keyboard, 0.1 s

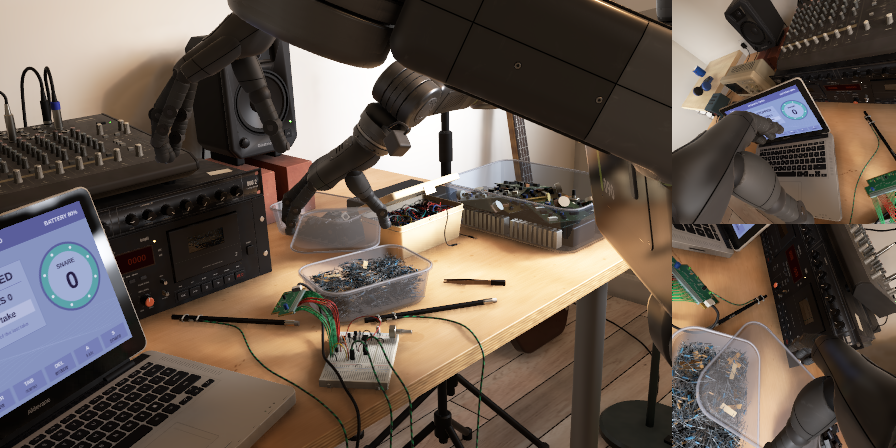R -22 341 971, -1 98 21, -100 -1 2, 96, tips 14 -23 117, 21 116 118, 4 115 120, -13 112 119, -28 108 100. L -128 156 729, 0 100 0, 100 0 -7, 96, tips 15 12 123, 21 -106 124, 4 -106 125, -13 -107 122, -28 -104 102. Camera 442, -2 33 94, 100 7 0

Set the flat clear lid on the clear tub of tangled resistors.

R> d1 f1 s3 e4
